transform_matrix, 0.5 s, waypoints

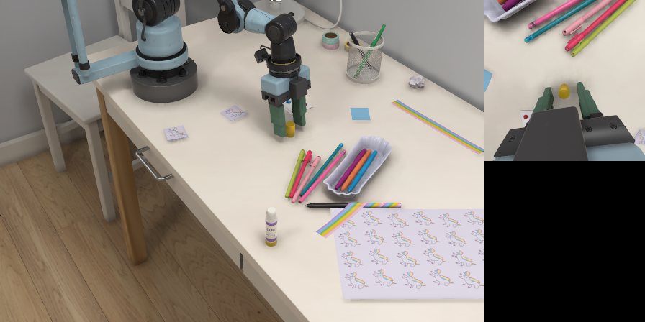R 329 129 27, 15 2 -99, 17 -99 0, 48. Camera 1207 -529 802, -67 41 -62, 54 84 -2
matrix: 0.975 0.167 0.145 0.329 0.166 -0.986 0.024 0.129 0.147 0.001 -0.989 0.027; gripper: 0.048

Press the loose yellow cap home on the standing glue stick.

matrix: 0.975 0.167 0.145 0.329 0.166 -0.986 0.023 0.129 0.147 0.001 -0.989 0.021; gripper: 0.008
